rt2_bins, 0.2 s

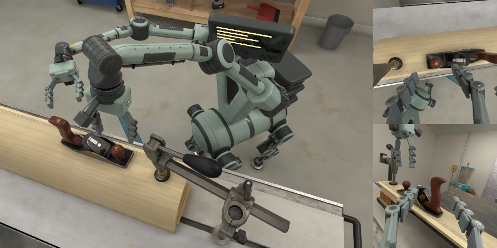R 750 -18 252, 16 99 4, 99 -16 0, 75. L 638 210 300, 18 -1 -98, 76 -64 14, 75. Camera 602 586 826, -22 -50 -83, -90 44 -2

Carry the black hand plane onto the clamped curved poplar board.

0 127 126 128 128 128 128 90 128 128 130 128 128 128 89
